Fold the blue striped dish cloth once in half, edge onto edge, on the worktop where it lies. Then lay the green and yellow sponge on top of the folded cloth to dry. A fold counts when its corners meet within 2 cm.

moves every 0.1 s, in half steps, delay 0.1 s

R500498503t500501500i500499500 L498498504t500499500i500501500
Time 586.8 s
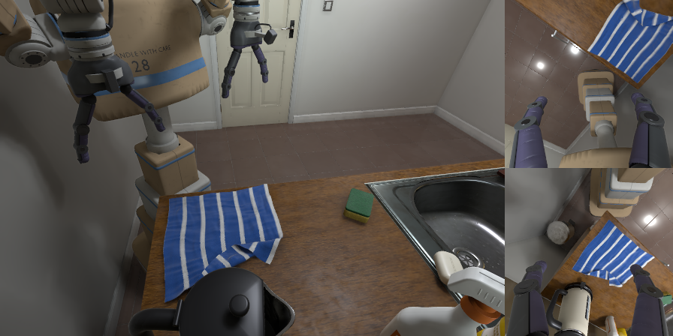C539 R440565349500600500568500573126t500426646i500574647e386486359 L497560410500600500431500427126t500575646i500426647e489483469

R500500500499498498500t500512500i500488500 L506498508499500498500t500495500i500505500
R502502496499494498500 L518498513496498495500i500505500
R507508489499488496500t500510499i500490499 L536496522492498493500t500495500i500504500
R512516477498480491500t500507499i500490499 L552496530490496490500t500493502i500511503
R518522468496474488500t500506500i500489500 L560496534490496488500t500499500i500501500
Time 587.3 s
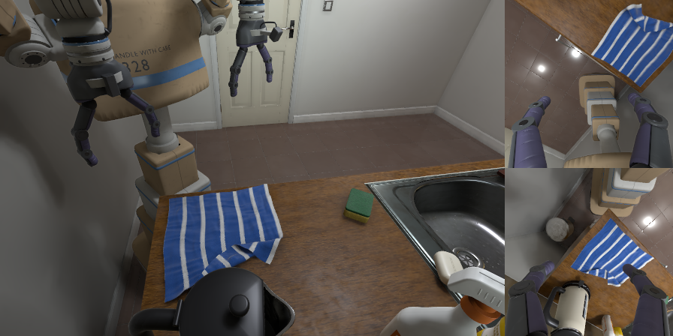C539 R442567345503600500562498578102t500440646i500559647e385487358 L504560413505600495433500426117t500567647i500433647e494481474

R518526462496470485500t500506500i500488500e496530473 L562496532489496486500t500493502i500513503
R519528459496468485500t500506500i500488500e495540465 L562496532489496486500t500502499i500498499
R517528458496468485500t500507500i500488500e495542465 L562496535489496486500i500496498e540506540
R519528459495468484500t500508500i500488500e496540470 L560496534489496486500e540508540
R520528458495468484500t500508500i500488500e497542471 L563496537489496486500e540514540
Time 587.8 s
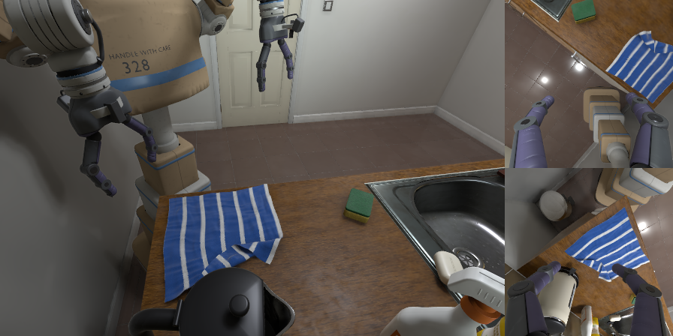C539 R447575334516599499537495593074t500450646i500541647e383496350 L520560421517598486435500424116t500567646i500434647e503481487

R520528458493468485500t500508500i500488500e500540474 L564496535489496486500e537514540
R520528458494468487500t500508500i500488500e504538479 L562496532490496488500i500499500e536516538
R520528458496468485500t500509500i500488500e505540481 L560496534490496488500e536520538
R520528458496468485500t500512500i500488500e507540484 L560498534489496486500e533522541
R520528458495466484500t500512500i500495500 L554498529490496488500
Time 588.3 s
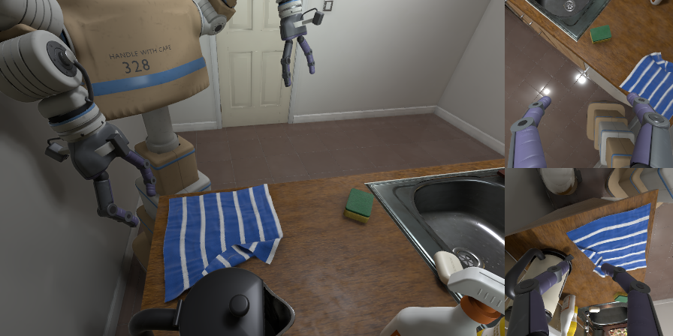C539 R454583322529596503507495600042t500465646i500523647e383506344 L538559429529593477438500421119t500568646i500432647e512485499

R520528458495466484500t500512500i500495500 L539496523492496491500
R516526459496468485500t500512500 L523496515497498493500
R514524463494472487500t500503499i500493498e525540493
R513520472496478488500t500510496i500481493
R507512484497486493500t500504499i500494498
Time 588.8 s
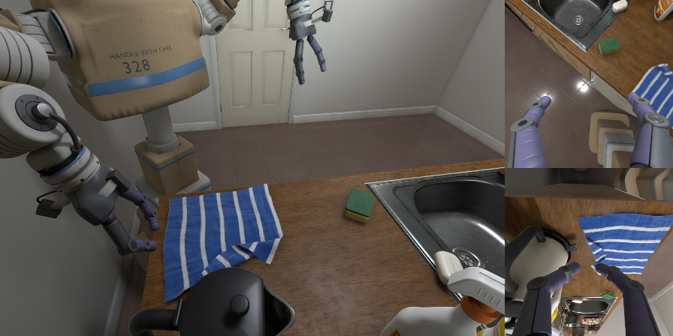C539 R458590313538592508482499598022t500478645i500516646e386513342 L544559432534591474439500421119t500568646i500432647e514486503

R504504492t500512497i500488495
R500498500499498498500t500498502i500506503
Rt500497502i500511504
Ri500512504
Ri500507502
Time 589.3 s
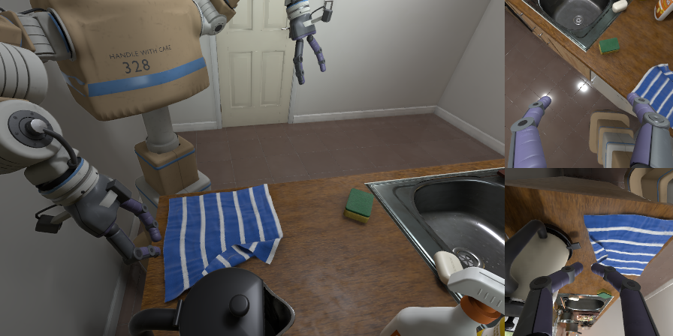C539 R459591311540591509477500597015t500482645i500514646e388516342 L544559432534591474439500420119t500568646i500432647e514486503

hold
hold
R497496505 L498496504
R495496507
R497496505
hold
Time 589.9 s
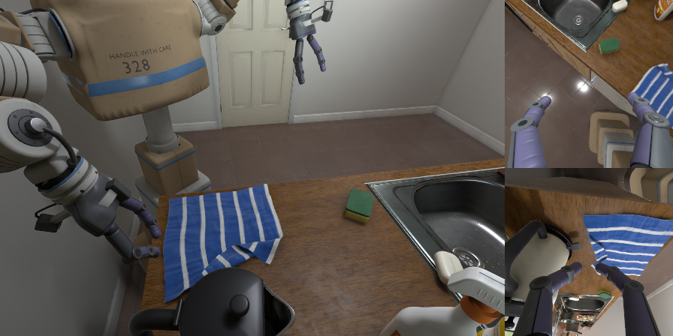C539 R459591311540591509477500597019t500482646i500518647e387516342 L544559432534591474439500420119t500568646i500432647e514486503

hold
R498498504
R498504504e508514501 L498504504e509518495
R498516504e510530500 L498516504e516538495
R498532504e510546500 L498532504e519556495
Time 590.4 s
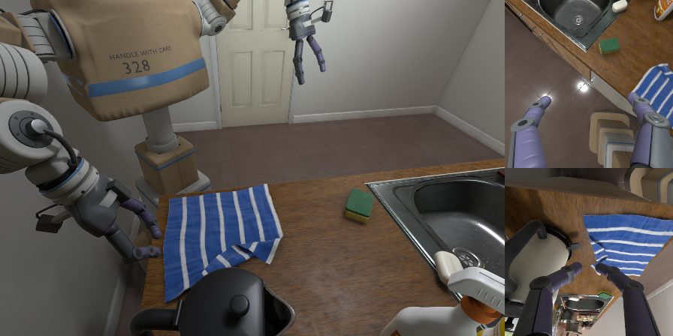C539 R459592311540591509477500597019t500482646i500518647e387516342 L544560432534591474439500421119t500568646i500432647e515487503

R498544504e512556498 L498544501e519566492
R497554503e510562497 L498554501e522570492
R497546503e510556500 L498548504e517562492
R498538504e510550500 L498540504e511556494
R498534504e511546501 L497536503e509554492
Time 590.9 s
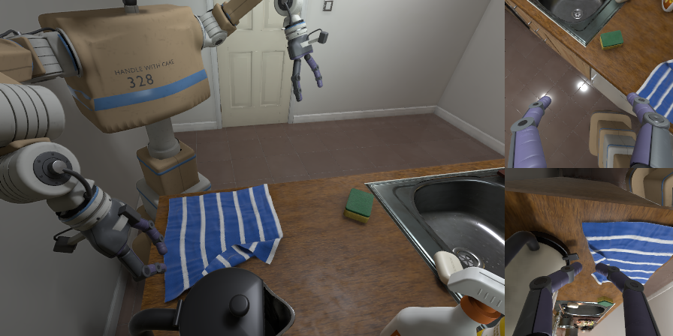C539 R459605311540591509477500597019t500482646i500518647e388532341 L544573432534591474439500421119t500568646i500432647e520505503

R498538504e511548501 L498538501e511556491
R497538503e511548501 L500538503e509554492
R497538503e510548500 L498540501e509556492
R498540504e510550500 L497540503e511558491
R498538504e510548500 L497538503e511558491
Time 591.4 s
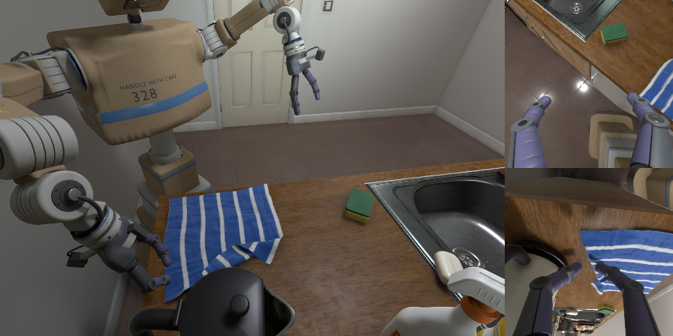C539 R459615311539591509477500597019t500482646i500518647e388542340 L544583432534591474439500420119t500568646i500432647e522516503

R498534504e510548500 L498536504e509554492
R498524504e511542501 L500526503e502542493
R497514503e511530501 Le498524494
R497500503
L497496503
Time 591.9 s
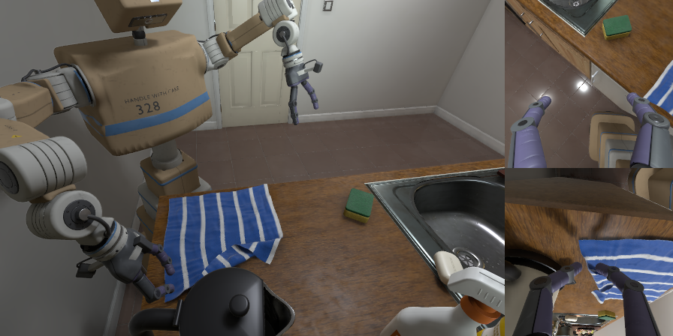C539 R459622311540591509477500597019t500482646i500518647e388553340 L544590432534591474439500420119t500568646i500432647e523528502

hold
hold
R498500504
R498502504500498500500
R498506504500496500500
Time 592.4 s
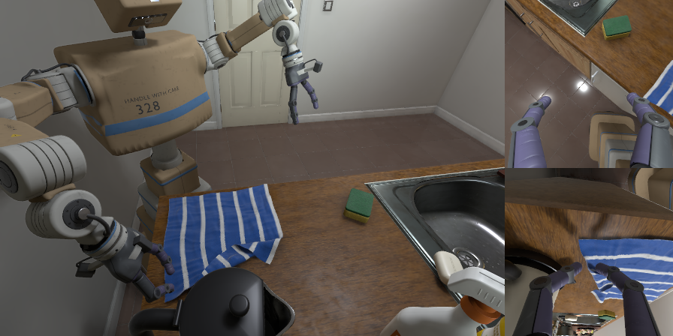C539 R459622311540591509477500597019t500482646i500518647e388553340 L544590432534591474439500420119t500568646i500432647e523528502

R497510503500494500500
R497510503500494500500
R497508505500494500500
R497508505500494500500
R497510503500494500500
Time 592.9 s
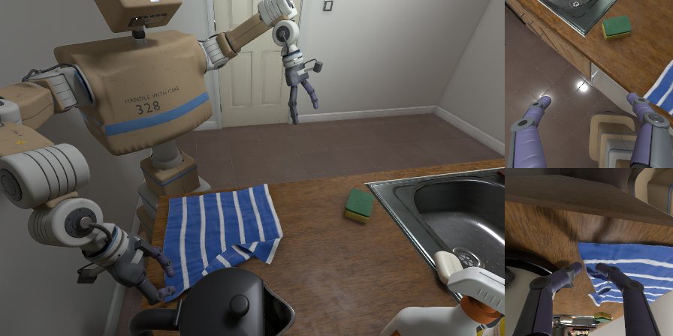C539 R459625311539591511472500596019t500482646i500518647e390554340 L544590432534591474439500420119t500568646i500432647e523528502

R497510503500494500500
R498510504500494500500
R497510503500494500500
R497510503
R497508505500498500500
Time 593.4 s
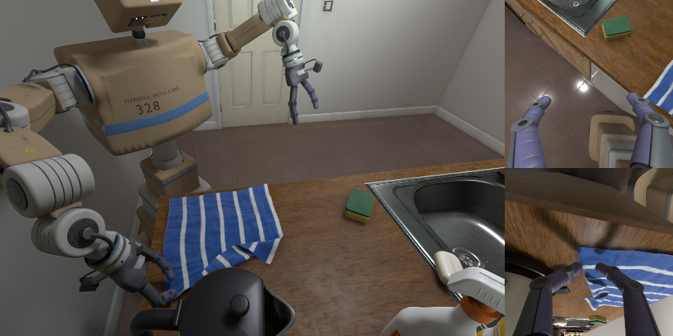C539 R459628311538591514467500594019t500482646i500518647e392555340 L544590432534591474439500420119t500568646i500432647e523528502

R497506505
R498504504
R497504503
R498504504
R498504504
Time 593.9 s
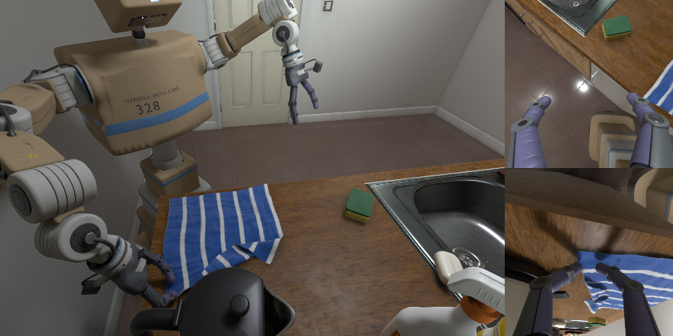C539 R459631311538591514466500594019t500482646i500518647e392557340 L544590432534591474439500420119t500568646i500432647e523528502

R498502504
R497502505
R497504505
R498504504
R497502503
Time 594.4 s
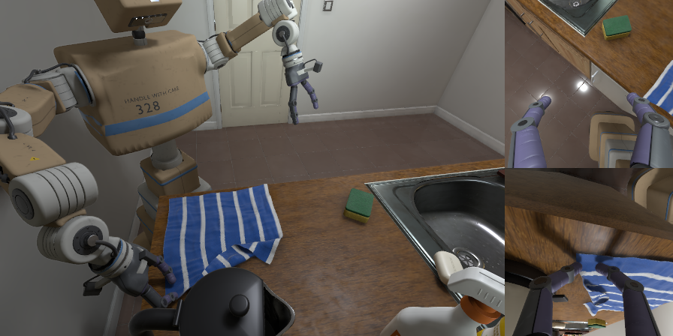C539 R459632311538591514466500594019t500482646i500518647e392558340 L544590432534591474439500420119t500568646i500432647e523528502

R498502504
R498502504
R498504504
R498496504
hold
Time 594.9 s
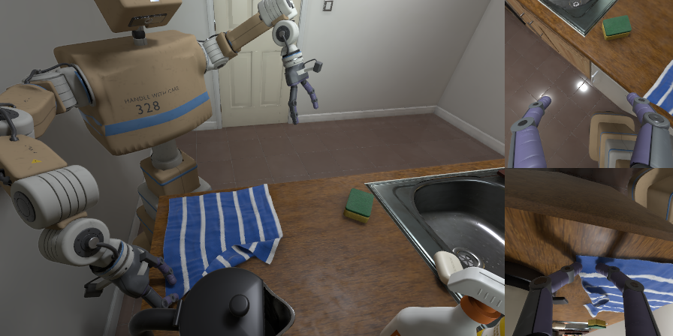C539 R459633311538591514466500594020t500482646i500518647e392558340 L544590432534591474439500420119t500568646i500432647e523528502

hold
R495498504
hold
hold
R498500504
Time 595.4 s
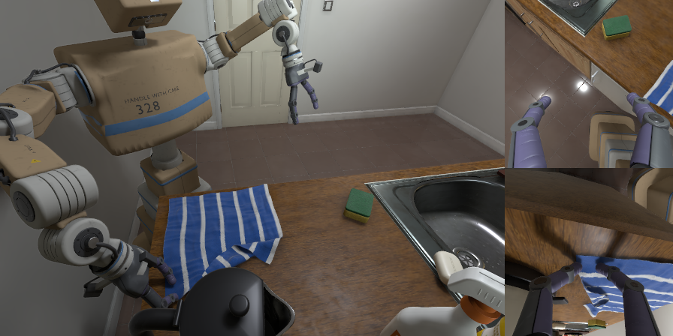C539 R459633311538591514466500594020t500482646i500518647e392558340 L544590432534591474439500420119t500568646i500432647e523528502

R498504504t500504500i500495500
R497504505
R496504508t500504500
R496504508t500504500i500495500
R496504508t500504500i500495500
R493504508t500504500i500495500
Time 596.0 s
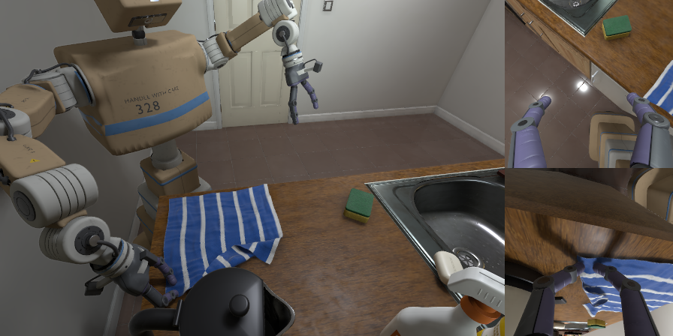C539 R459633312538591514466500594010t500486646i500513647e391558340 L544590432534591474439500420119t500568646i500432647e523528502

R492504509500500500500t500504500i500495500
R493504508t500505500i500495500
R493504508t500505500i500495500
R495504507t500505500i500495500
R497502505t500505500i500495500
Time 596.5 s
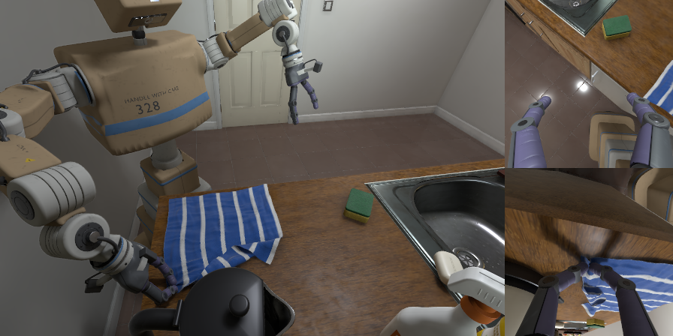C539 R458633313539591514466500594000t500492646i500507647e389558339 L544590432534591474439500420119t500568646i500432647e523528502

R495492504t500506500i500494500
R497480505t500507499i500493499
R496462508496502501500t500507497i500490496
R496448514490504503500t500517491i500474486
R493444523484504505500t500526484i500462474
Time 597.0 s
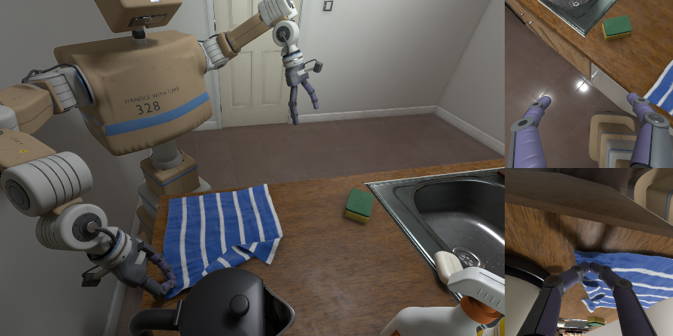C539 R458626314538592510468503595000t500495647i500506648e386554339 L544590432534591475439500420119t500568646i500432647e523528502

R491444533482506507500t500528482i500459470
R490448544481508508500t500500499i500498498
R487452554481508508500t500499500
R486460563481506508500e490460510
R484468567482506507500t500514493i500478488e498448517
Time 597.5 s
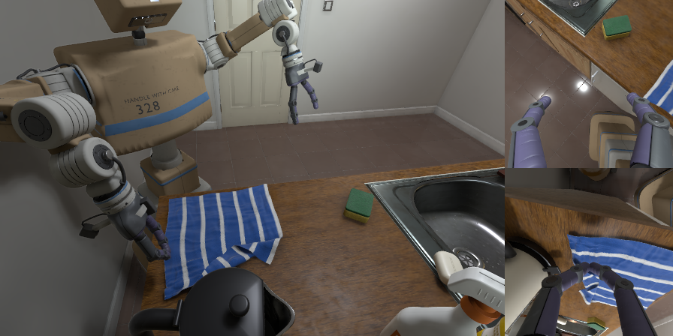C539 R455614325532594491473518595000t500494647i500507648e380545339 L544590432534591475439500420119t500568646i500432647e523528502

R484476572485504507500t500515492i500476487e506446521
R484480572487504506500t500511495i500483492e512448524
R482488573488506507500t500505497i500490495e522446531
R482494573488506507500t500501499i500496498e532454533
R484500572485506507500e540462534
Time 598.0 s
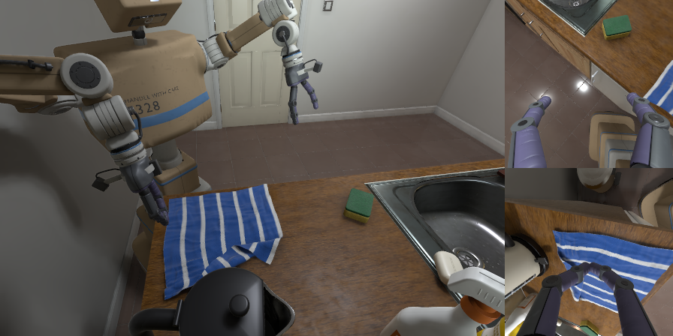C539 R451610343526594477476530593000t500494646i500507647e382531346 L544590432534591475439500420119t500568646i500432647e523528502

R482508571485506507500t500502498i500494497e551460544
R482514571483506508500t500503498i500494497e563460552
R483518565485506507500e569464560
R486518553487506506500e560476552
R490514536493504503500t500503499i500495498e543490537
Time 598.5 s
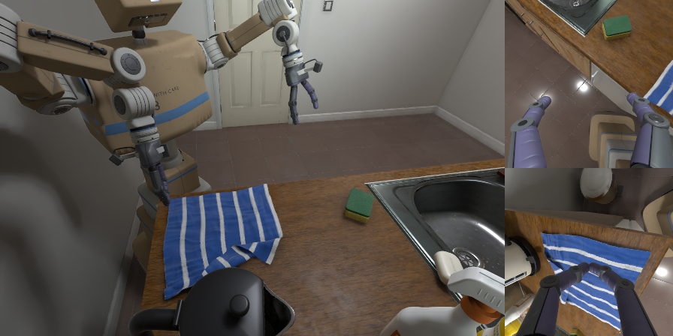C539 R447614359519590462479542588000t500493646i500506647e397521360 L544590432534591474439500420119t500568646i500432647e523528502

R494508518497502503500e523500515
hold
hold
Ri500496498
Rt500502499
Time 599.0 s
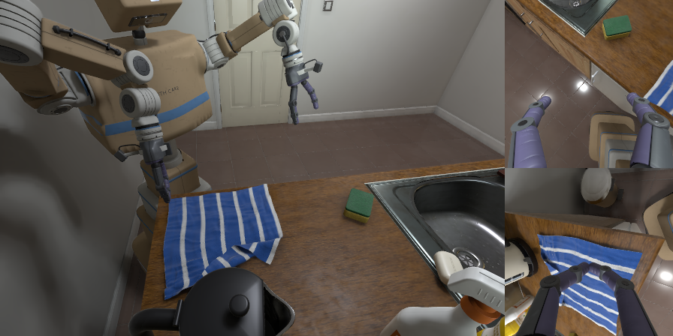C539 R446615361518590460479543588000t500493646i500507647e400521362 L544590432534591474439500420119t500568646i500432647e523528502

hold
hold
Rt500502498
R497498500
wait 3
R501498492503498497500t500501500i500498499
R502498478507496497500t500493501i500506500
R508498455513494494500t500486501i500514501
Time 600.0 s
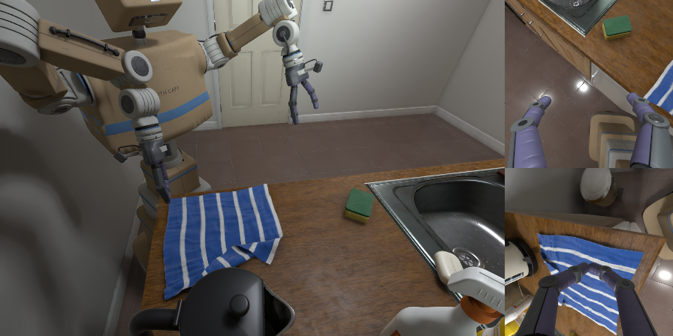C539 R447615360519590462479542588000t500492645i500507647e399521361 L544590432534591474439500420119t500568646i500432647e523528502

R513498433519494492500t500485500i500516500
R518498417527492489500t500491500i500511500
R519500405530490489500
R519500402530488489500i500501500
R519502402528488487500t500501500
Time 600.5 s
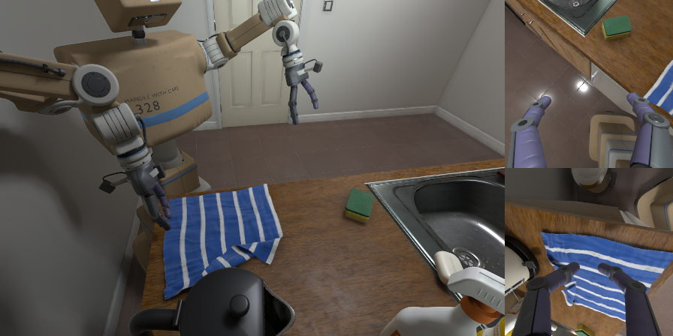C539 R452616338528595487474521594028t500477646i500522647e380533345 L544590432534591474439500420119t500568646i500432647e523528502

R520510404527488486500i500499500
R521520408524490488500
R520528417521492491500
R518530429517494492500t500501500i500499500
R512522452511496494500
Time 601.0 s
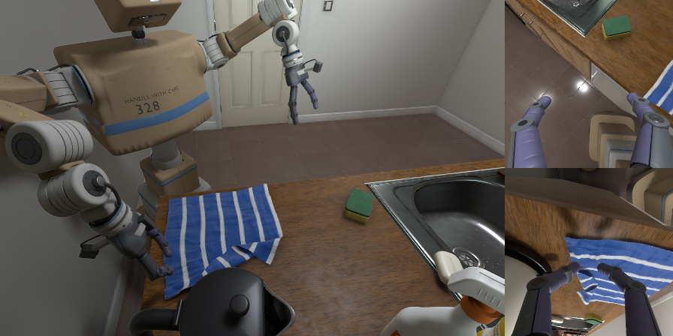C539 R457621318536593509467503595026t500478646i500521647e383542341 L544590432534591474439500420119t500568646i500432647e523528502

R507512471506498495500
hold
R499498498
hold
hold
R498510507
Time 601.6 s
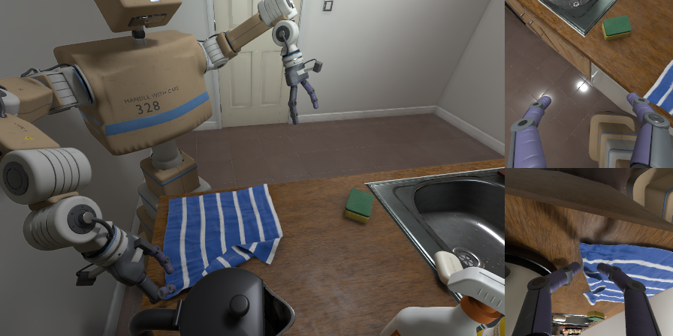C539 R459624312538591514466500594024t500479646i500520647e389548341 L544590432534591474439500420119t500568646i500432647e523528502

R498522510
R496528511
R495530509
R495524507
R497518505
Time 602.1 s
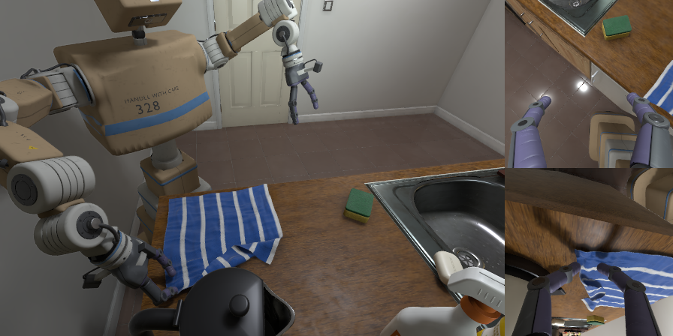C539 R458631313538591514466500594024t500479646i500520647e388552340 L544590432534591474439500420119t500568646i500432647e523528502

R498512504
R498510504
R497506503
R497506503498500501500
Ri500499500
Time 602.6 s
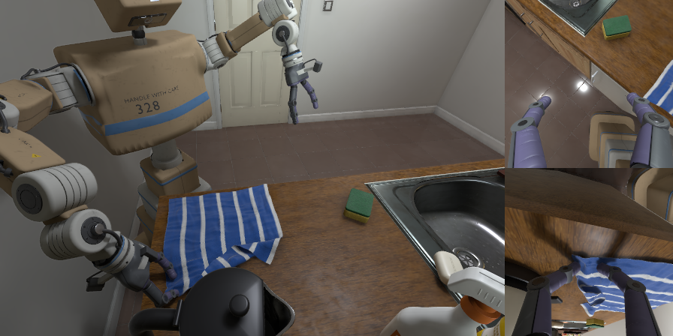C539 R458633314539591514466500594024t500479646i500520646e387553339 L544590432534591474439500420119t500568646i500432647e523528502

Rt500503499i500494498
Rt500508497i500487496
Rt500517494i500476490
R496502508t500524489i500469483
R495500509t500520491i500474485
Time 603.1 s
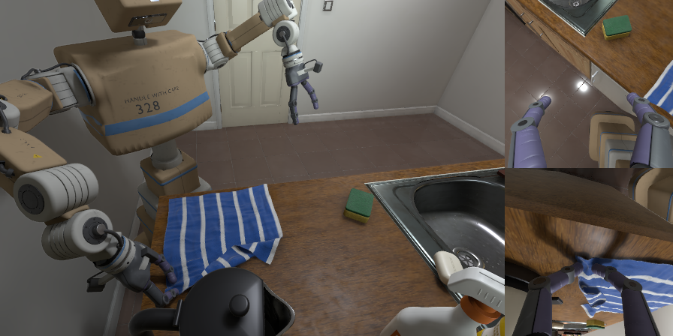C539 R459634313538591513466501594004t500487643i500508642e388553339 L544590432534591475439500420119t500568646i500432647e523528502

R495498509t500516493i500479489
R495498509t500513494i500484492
R496498508t500515493i500481490
R496498508t500519491i500477487
R496498508i500477486
